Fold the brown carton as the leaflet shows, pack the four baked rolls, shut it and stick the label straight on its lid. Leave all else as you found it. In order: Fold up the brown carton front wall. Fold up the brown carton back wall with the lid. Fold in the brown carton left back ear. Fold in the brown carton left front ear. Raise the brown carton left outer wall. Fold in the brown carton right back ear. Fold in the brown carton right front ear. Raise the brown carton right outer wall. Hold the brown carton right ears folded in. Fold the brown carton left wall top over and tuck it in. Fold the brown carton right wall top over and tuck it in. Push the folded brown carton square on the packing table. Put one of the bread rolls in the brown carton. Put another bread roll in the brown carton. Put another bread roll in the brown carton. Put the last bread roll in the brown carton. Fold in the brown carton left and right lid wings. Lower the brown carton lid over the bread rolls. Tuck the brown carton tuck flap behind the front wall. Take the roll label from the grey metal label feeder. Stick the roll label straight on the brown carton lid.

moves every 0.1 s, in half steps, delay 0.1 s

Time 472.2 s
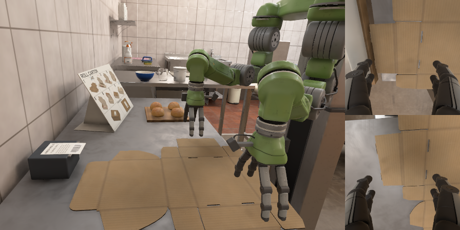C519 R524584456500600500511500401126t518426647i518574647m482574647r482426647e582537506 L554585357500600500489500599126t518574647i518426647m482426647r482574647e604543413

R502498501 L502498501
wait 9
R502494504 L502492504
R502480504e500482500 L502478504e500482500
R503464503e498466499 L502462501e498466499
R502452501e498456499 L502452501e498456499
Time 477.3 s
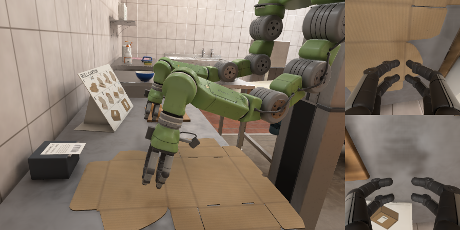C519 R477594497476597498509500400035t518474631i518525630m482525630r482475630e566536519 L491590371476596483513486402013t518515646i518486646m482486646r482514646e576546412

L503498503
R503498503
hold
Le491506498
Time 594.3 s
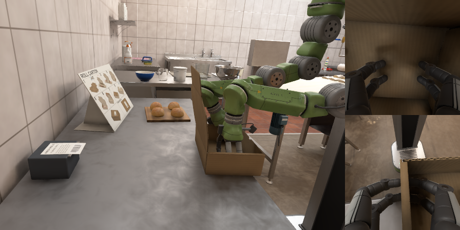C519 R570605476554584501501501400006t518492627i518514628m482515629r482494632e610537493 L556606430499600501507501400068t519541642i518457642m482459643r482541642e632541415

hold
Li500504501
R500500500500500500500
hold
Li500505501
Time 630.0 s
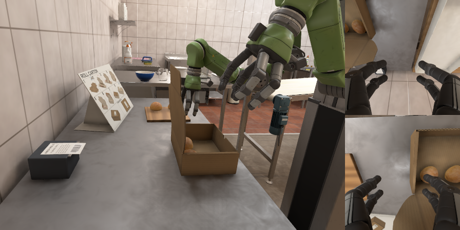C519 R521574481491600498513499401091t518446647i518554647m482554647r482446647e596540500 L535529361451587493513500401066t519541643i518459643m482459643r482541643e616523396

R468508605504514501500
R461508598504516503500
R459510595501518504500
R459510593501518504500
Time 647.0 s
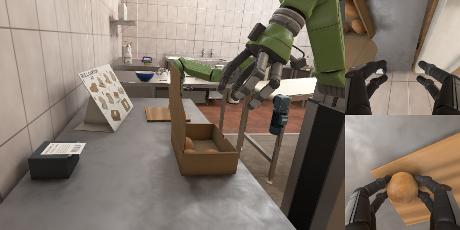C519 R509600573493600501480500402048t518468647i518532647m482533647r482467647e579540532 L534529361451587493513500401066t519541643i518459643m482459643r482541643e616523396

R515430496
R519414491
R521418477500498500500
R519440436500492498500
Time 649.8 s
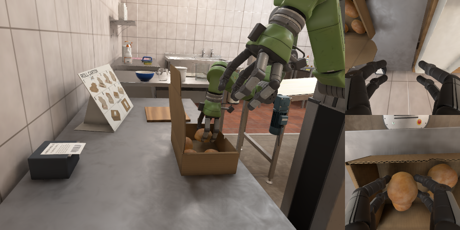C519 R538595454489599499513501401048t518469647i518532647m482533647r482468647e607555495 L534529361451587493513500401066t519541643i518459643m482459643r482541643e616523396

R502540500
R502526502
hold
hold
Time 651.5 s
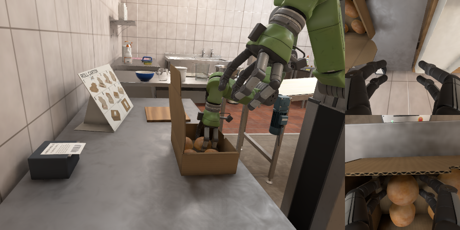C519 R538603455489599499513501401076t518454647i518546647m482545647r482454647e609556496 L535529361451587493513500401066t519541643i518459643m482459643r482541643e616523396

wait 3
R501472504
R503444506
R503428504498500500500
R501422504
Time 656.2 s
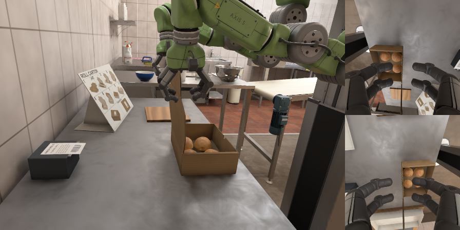C519 R498540481511597477599491512037t518474631i518526631m482526630r482474630e566499501 L510540393505597525401508487036t519526631i518474631m482473631r482527631e579501394

R510546487510498503500e501522494 L508546513490500499500e506526515
R512556483512498502500t500504500i500495500m500495500r500505500e505510491 L508556515488500500500i500505500m500505500r500495500e509532519
R511556481514498504500t500502500i500495500m500495500r500505500e505502491 L508556515488500500500i500505500m500505500r500495500e509532519
R511558481514498504500t500502500i500495500m500495500r500505500 L510558515488500498500i500505500m500505500r500495500e509530519
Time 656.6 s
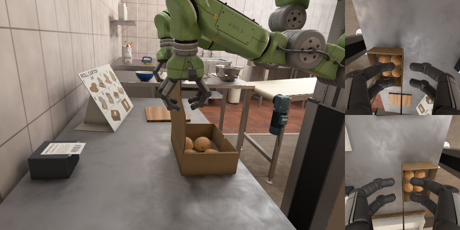C519 R499549479511598482599492513027t518478631i518522631m482522630r482478630e568502499 L510549395505598519401508487026t519521630i518478631m482478631r482522631e581505397

R510554483512498504500t500502500i500495500m500495500r500505500e504516488 L508554515488502500500t500498500i500505500m500505500r500495500e508530517
R507534491t500503500i500495500m500495500r500505500 L505532509492500501500t500497500i500505500m500505500r500495500
Rt500504500i500495500m500495500r500505500 L503508504t500497500i500505500m500505500r500495500
Rt500504500i500495500m500495500r500505500 L504500503500500500500t500497500i500505500m500505500r500495500
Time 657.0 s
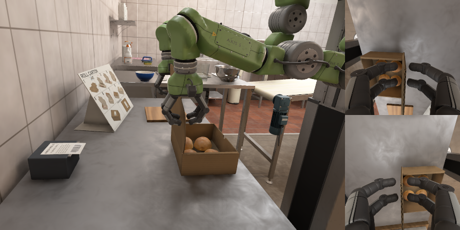C519 R501560476509599490599492514019t518481631i518516631m482516630r482484630e571505496 L511559397506599512401507487019t519519630i518484631m482484631r482517631e583511400

R504496503500506500500t500504500i500495500m500495500r500505500 L504498501500496500500t500496500i500505500m500505500r500495500
R514496502502530502500t500504500i500495500m500495500r500505500 L512496504498472502500t500496500i500505500m500505500r500495500
R524498499503554504500t500504500i500495500m500495500r500505500 L523496507496446503500t500496500i500505500m500505500r500495500
R531498498503566504500t500504500i500495500m500495500r500505500 L531498510496434503500t500496500i500505500m500505500r500495500
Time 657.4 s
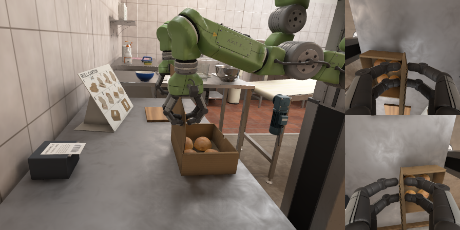C519 R501560476508599490599493509010t518485631i518511631m482511630r482489631e573506496 L511559398505599511402507483010t519515630i518489631m482489631r482512631e585512401

R533496496503568504500t500499500i500495500m500501500r500505500 L531498512497430506500t500501500i500505500m500501500r500495500
R529498492503568504500t500504497i500495497m500493496r500505497e518516498 L526498514497430506500t500498498i500503498m500504497r500497498e537518511
R526500489501570504500t500510493i500490492m500486490r500511492e515502496 L522500517497432504500t500492495i500508494m500512492r500491494e529524512
R524502487499570504500t500515490i500486488m500480486r500514488 L517500521499432504500t500486491i500513489m500518487r500486489
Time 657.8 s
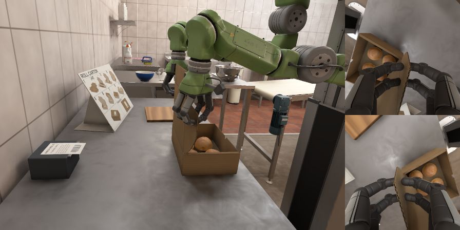C519 R506559476500600491592497462004t518485632i518505631m482511632r482494631e582513497 L517559400496600509422503438004t519515631i518495631m482490632r482507631e595514403

R524500485499570506500t500512492i500488491 L515500522499430504500i500513491m500519487r500485489
R523500481499568504500r500515489 L515500522499432504500t499489493
R519500478499570504500m500483488r500516489 L515500524499432504500
R517500476499570506500 L513500526501430506500i500513491r500483488
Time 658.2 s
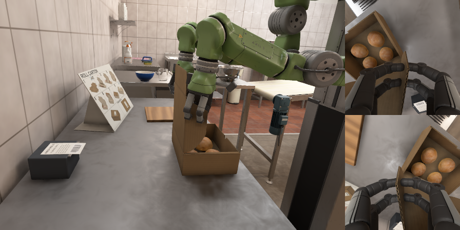C519 R511560473491599494556500417000t518488630i518503628m482508630r482493630e589517496 L521559404489599503468500405000t519512630i518496628m482492631r482507630e602516406

R519502476497568508500t501510494 L510502528503432508500t500490494
R523506477492566513500 L514506528504434515500
R529510480491560521500 L522510529503440525500
R542522489489538535500 L537522523501462538500
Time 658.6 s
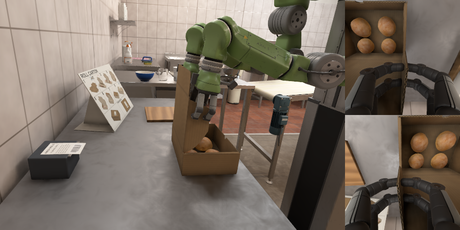C519 R515560468482598498509499400000t519489630i518504628m482506630r482491630e595523495 L523560409482598497518501402000t518511629i518496628m482494630r482508630e608519408

R553532497490516547500 L550532517498484548500
R556540504493504554500 L555542513495496554500m500514489
R550548505493500555500 L551548511493500555500
R544554504495496556500 L544554506489504555500
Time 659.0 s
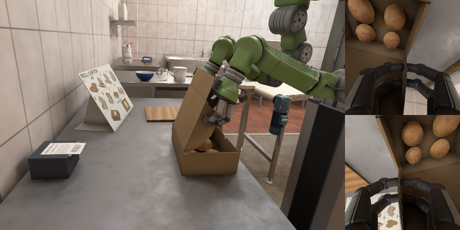C519 R524565468452587496492492401000t519489630i518504628m482506630r482491630e618538503 L531565412452587491535509407000t518511629i518496628m482495630r482509630e634531407

R538558505498494556500 L538558503485508554500
R531562508502492557500 L532562500483510554500
R525560507503488553500m500486489r500519487 L527560498481512550500
R518542502503490535500 L518542500486510532500
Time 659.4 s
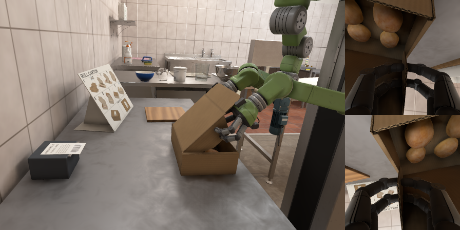C519 R531575470420560493500488401000t519489630i518504628m482506630r482491630e642545520 L539575412421560487526513404000t518511629i518496628m482494630r482509630e662538400

hold
R500508498
R498504498
Rt500507495i500489493m500488492r500515491
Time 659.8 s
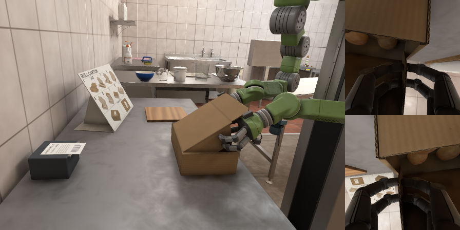C519 R533579470412547490506489401000t519489630i518504628m482506630r482491630e647546526 L541579412413547487520511403000t518510629i518496628m482494630r482509630e668540396

Rt500503498i500495498m500495497r500506497
Rt500499500i500500501m500501500r500500501
Rt500499500i500501500r500499500
Rt500498500i500502500m500502500r500498500
Rt500498500i500503500m500503500r500498500
Rt500495500i500507500m500506500r500495500 Lt501492495i499514490m499514490r499481487
Rt500490500i500514501m500513500r500489499
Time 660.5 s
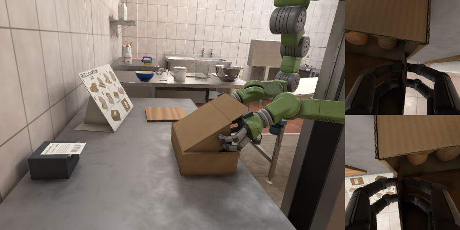C519 R533580470413547490506490401005t519485631i518506629m482509630r482488631e647546526 L541579412413547487520511403000t518510629i518496628m482494630r482509630e668540396

Rt499483499i500519501m500517500r500483499
Rt499478501i500521502m500519501r500482500
Rt500485507i500520509m500519508r500482508
Rt500487516i500520516m500519516r500483516
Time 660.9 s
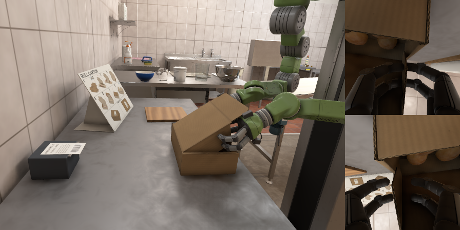C519 R533580470413547490506490401039t518468631i518524630m482524630r482473630e647546526 L541579412413547487520510403000t519511630i518496628m482494630r482509630e668540396

Rt500488514i500514513m500514513r500488513
Rt500493508i500511508m500511508r500490508
hold
hold
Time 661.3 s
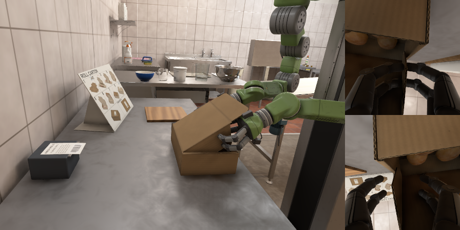C519 R533580470413547490506490401078t518452647i518546646m482546646r482454646e647546526 L541579412413547487520510403000t519511630i518496628m482494630r482509630e668540396

hold
hold
R502498500
R520488505502498502500
R539476509506496503500e519490537
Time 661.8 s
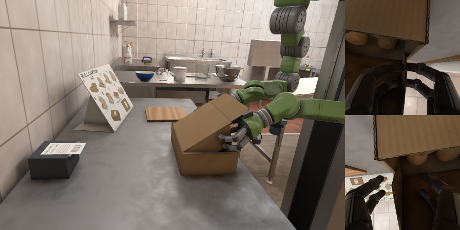C519 R533580470413547490506490401079t518452647i518548646m482548646r482452646e647546526 L541579412413547487520510403000t519511630i518496628m482494630r482509630e668540396

R551472513508494501500
R552470515508494499500
R541472524511494493500
R529476538518492486500
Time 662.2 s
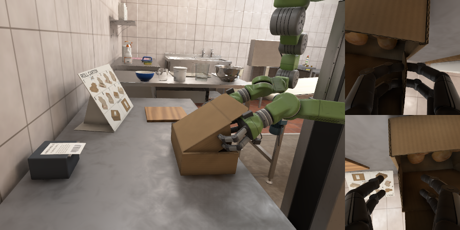C519 R542575472412547489509494401080t518452647i518548646m482548646r482452646e651542535 L541579412413547487520510403000t519511630i518496628m482494630r482509630e668540396

R511482554525490477500
R495488566528488470500
R489490569531488466500
R489486569533486466500 Li499515489m499514490r499481486
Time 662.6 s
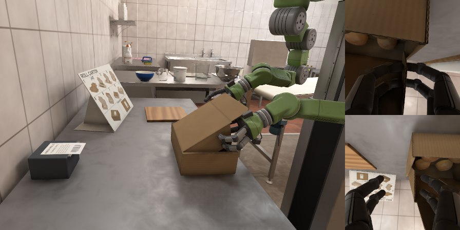C519 R547571482420560491516507402080t518452647i518548646m482548646r482452646e661537529 L541579412413547487520510403000t519511630i518496628m482494630r482509630e668540396

R495456554534478470500
R503418535537468479500
R505400507542452486500
R502400482548438488500
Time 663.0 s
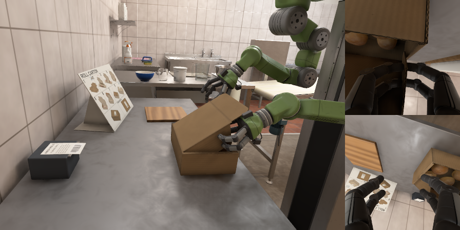C519 R547561495437578498536527411079t518452647i518548646m482548646r482452646e657537513 L541579412413547487520510402000t519511630i518496628m482494630r482509630e668540396

R498408457549430493500
R492420440547428494500
R484446423539438497500
R480472411528452500500
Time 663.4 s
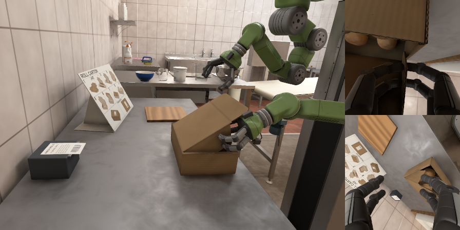C519 R547542487443582497573548452079t518452647i518548646m482548646r482452646e641533513 L541579412413547487520510402000t519511630i518496628m482494630r482509630e668540396

R477488404522462501500
R475494404518466500500
R475496404516468500500
R476498406516468502500
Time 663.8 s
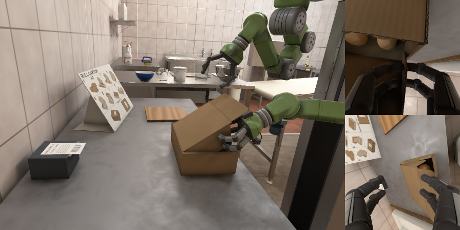C519 R542538468445584495583554486079t518452647i518548646m482548646r482452646e627528509 L541579412413547487520510402000t519511630i518496628m482494630r482509630e668540396

R487508419514472500500
R498520441510478499500
R510528469504488499500 L500502500
R519532492500494498500
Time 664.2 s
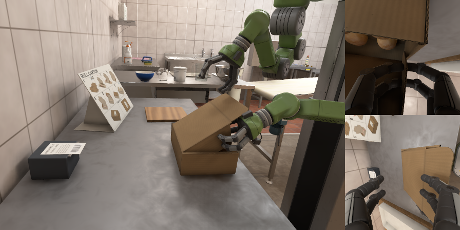C519 R539538452447584494584554507080t518452647i518548646m482548646r482452646e618528501 L541579412413547487520510402000t519511630i518496628m482494630r482509630e668540396

R522534503500498498500
R522534505501500496500
R514522504
hold
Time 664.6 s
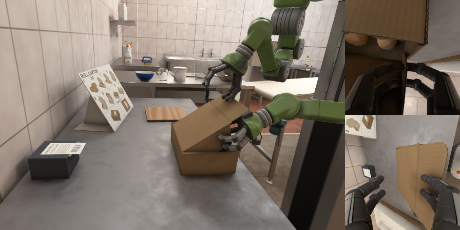C519 R544546450449586493585552512079t518452647i518548646m482548646r482452646e621531503 L541579412413547487520510402000t519511630i518496628m482494630r482509630e668540396

hold
R500500500
Lt500493496i500512491m500511493r500484489
Lt500497499i500505497m500505498r500493496
Lt500501500i500500501m500500501r500500501
Li500499500m500499500r500501500
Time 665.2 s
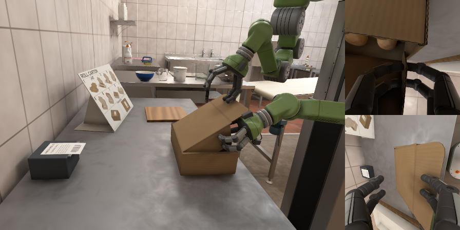C519 R544547450449586493585551511079t518452647i518548646m482548646r482452646e621531504 L541579412413547487520510402000t519511630i518496628m482494630r482508630e668540396

Lt500502499i500498500m500498499r500502500
Lt500502499i500497499m500498499r500503499
Lt500505500i500493500m500494500r500506500
Lt500511500i500486501m500487500r500511500
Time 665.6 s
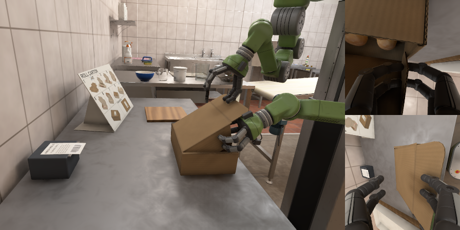C519 R544547450449586493585551511079t518452647i518548646m482548646r482452646e621531504 L541580412413547487520510403003t519513630i518495629m482492630r482510630e668540396

Lt500517501i500481502m500483500r500515500
Lt499517503i500479502m500481501r500517501
Lt499514508i500480509m500481508r500518508
Lt500513515i500480516m500481516r500519516
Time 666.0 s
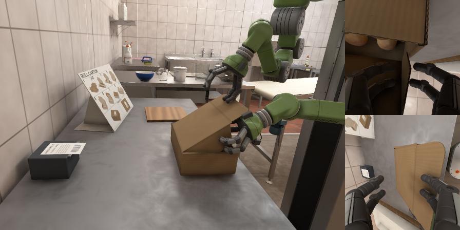C519 R544547450449586493585551511079t518452647i518548646m482548646r482452646e621531504 L541580412413547487520510403038t519531631i518476630m482476630r482525631e668540396

Lt500516513i500481514m500481514r500519514
Lt500518508i500483508m500484508r500517508
Lt500518502i500483502m500483502r500516502
Lt500510500r500512501
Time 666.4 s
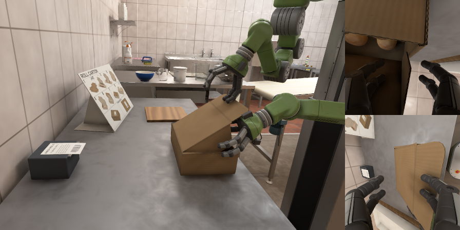C519 R544547450449586493585551511079t518452647i518548646m482548646r482452646e621531504 L541580412413547487520510403078t518547646i518454645m482454645r482547646e668540396

L504498501r500507500
L520486503498502502500i500497500m500495500e518496486
L542474504494504501500m500496500
L554470503492504499500
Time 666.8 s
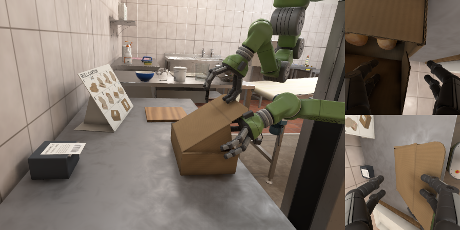C519 R544547450449586493585551511079t518452647i518548646m482548646r482452646e621531504 L543579412413547487519509402104t518560647i518440646m482440647r482560647e669540395

L554470501492504497500m500501500
L548472488491506493500
L540476471486508482500
L527484451482510469500
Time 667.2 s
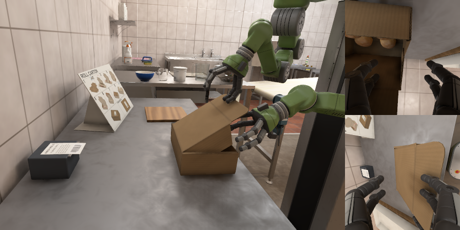C519 R544547450449586493585551512079t518452647i518548646m482548646r482452646e621531504 L554572412413549488516503401105t518560647i518439646m482439647r482560647e678537388

L513488435479512461500e508512608
L507488430479514459500
L503488434484512457500
L484488453504494458500
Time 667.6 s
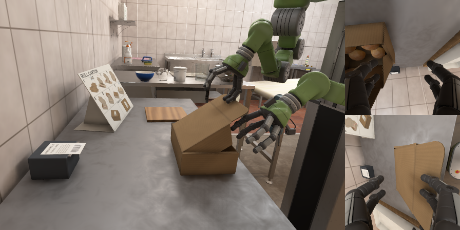C519 R544547450449586493585551511079t518452647i518548647m482547647r482452646e621531503 L558570399427567486506486401105t518560647i518439646m482439647r482560647e680538406

L461484475524470459500
R502508498 L436486479528466457500
R510522501500500498500 L411494472522478459500
R516532502m500501500 L394502466515494464500
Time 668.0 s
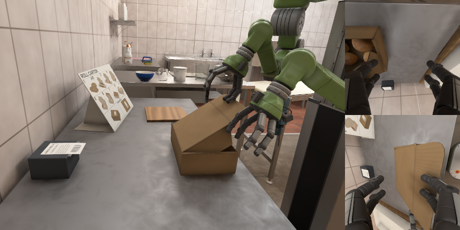C519 R544547450449586493585552511079t518452647i518548647m482547647r482452646e621532504 L552568391453587488516495401105t518560647i518439646m482439647r482560647e652540410

R518534502500500498500 L390508463510504467500
R520534503501500496500i500501500 L393510482508508471500
R520534505 L399510515506508471500
R518534504500500498500 L411510549504506470500
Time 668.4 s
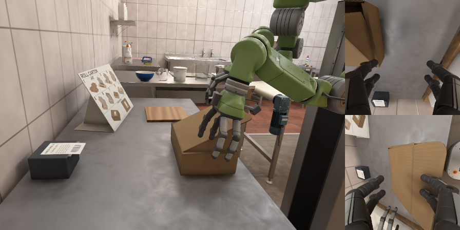C519 R548555450451587494586550512079t518453647i518547647m482547647r482452646e624534507 L529569385476597496516500401105t518560647i518439646m482439647r482560647e615533403

R518534504500500498500m500502500 L422506572504502472500
R516534504498500498500 L432508584503500476500
R514536502498500498500 L440510587503500478500
R514534502500500498500i500502500 L454514585503500480500
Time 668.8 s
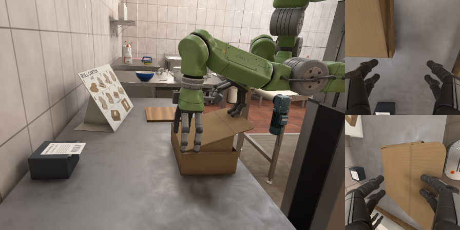C519 R551562451452588494587548511079t518453647i518547647m482547647r482452646e626537510 L511571398498600500514500401105t518560647i518439646m482439647r482560647e589521404

R512534502m500502500 L473518577502502488500
R512534502 L493522568501502494500
R510530501 L508522560
R508528501m500502500 L513520554
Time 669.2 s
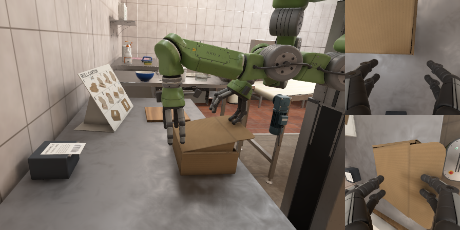C519 R553570451453588494587547511079t518453647i518548647m482548647r482452646e628540512 L504574414509600501513500401105t518560647i518439646m482439647r482560647e576514410

R508528499 L513522550
R506528499 L511520552
R504528501 L511520552
R504522501m500502500 L511522542
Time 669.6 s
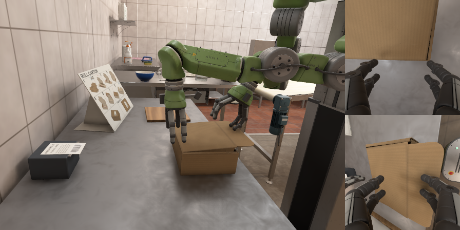C519 R554576451453588494587547511079t518453647i518548647m482548647r482452646e629542514 L507578425508600501513500401105t518560647i518439646m482439647r482560647e578516415

R504510501 L511524524
L511522512
L510522503
R506508499500500502500 L508518501
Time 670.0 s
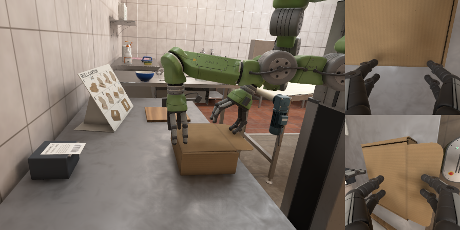C519 R555579451453588494587547511080t518453647i518548647m482548647r482452646e629543514 L508583432508600501513500401105t518560647i518439646m482439647r482560647e579519417

R512520502499500508500
R514530502498500514500 L504502499
R514538502498500518500
R514540502497500520500
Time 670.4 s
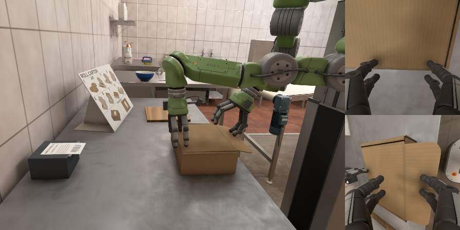C519 R556582451449585493585552511077t518452647i518545646m482545646r482452646e631544518 L509586432508600501513500401106t518560647i518439646m482439647r482560647e580520417

R514540504497500524500i500506501m500506501 Lt500501500
R514534504496500530500
R516530502495500534500i500506501m500504500
R518526502495500536500
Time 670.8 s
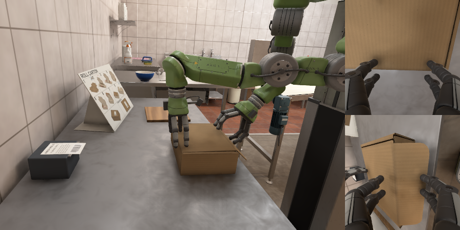C519 R558589452435576491575566510078t518452647i518546647m482549647r482452646e632546526 L509586432508600501513500401106t518561647i518439646m482439647r482560647e580520417

R516524502495500538500i500505500m500500499 Li500501501
R512516500496498530500m500498500
R508506499498498516500i500498499m500497500
hold
